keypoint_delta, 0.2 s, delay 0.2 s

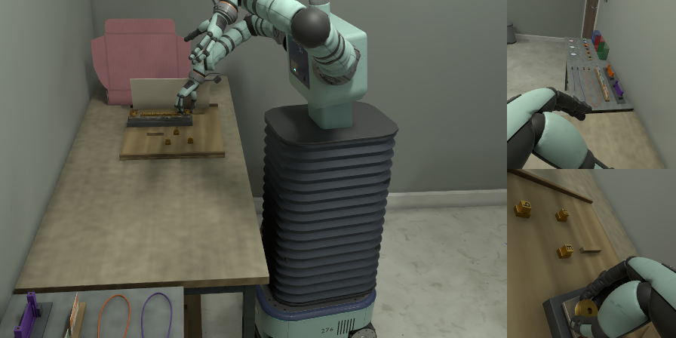R -228 800 2005, 1 100 0, -80 1 -60, 18, tips 13 24 104, 18 53 105, 3 56 105. L -151 402 1439, -78 63 -4, -24 -24 94, 81, tips 13 10 103, 18 -89 104, 3 -89 105. Base. Camera 860, 1 46 89, 100 -2 0

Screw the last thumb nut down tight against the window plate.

R498500501492500475506499526t501506499i500495499m500496499 L500500500 B500500500
